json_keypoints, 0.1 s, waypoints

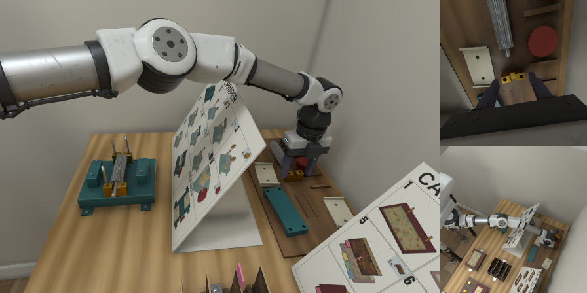R 924 158 45, -1 0 -100, 100 -6 -1, 62. Base. Camera 544 -285 480, 27 78 -57, 96 -28 7
{"arm": {"points": [925.5, 158.0, 165.0, 883.2, 161.1, 45.5, 965.2, 155.8, 44.6]}, "base": [0.0, 0.0, 0.000]}

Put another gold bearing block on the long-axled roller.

{"arm": {"points": [925.4, 158.9, 158.1, 883.3, 161.4, 38.5, 965.3, 156.4, 37.7]}, "base": [0.1, -0.6, 0.000]}
